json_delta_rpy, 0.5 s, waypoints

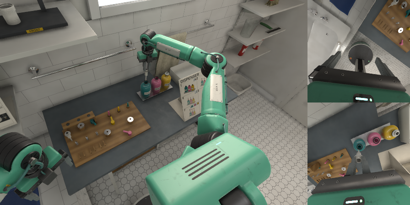R 588 -608 265, -1 1 -100, -59 -81 0, 18. L 454 121 371, 0 0 -100, 0 -100 0, 110. Base. Camera 149 98 957, 29 -56 -78, -84 -54 8

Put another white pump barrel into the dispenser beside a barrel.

{"right": {"position": {"x": -34.1, "y": -87.6, "z": -1.7}, "rotation": {"roll": -0.2, "pitch": 0.2, "yaw": -2.9}, "grip": 0.11}, "left": {"position": {"x": 0.1, "y": 0.2, "z": -0.1}}, "base": {"forward": -0.1, "left": 0.0, "turn_left": 0.0}}
